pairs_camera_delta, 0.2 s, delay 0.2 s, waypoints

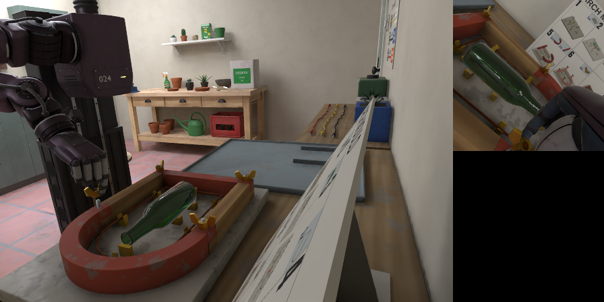R -247 72 557, 9 96 28, 91 4 -42, 5, tips 13 27 104, 13 51 105, 6 38 54, -8 36 48, -19 35 44. Base. Camera 321, -6 -95 -29

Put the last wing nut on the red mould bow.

position x=+0 y=+4 z=+2 rotation rx=+0.0 ry=-0.7 rz=-0.2 grip=-5 thumb thumb_x=+1 thumb_y=+6 thumb_z=-1 index index_x=+1 index_y=-6 index_z=-2 middle middle_x=+0 middle_y=+0 middle_z=+0 little little_x=+1 little_y=-1 little_z=+1 | base forward=+0 left=+0 turn_left=+0.0
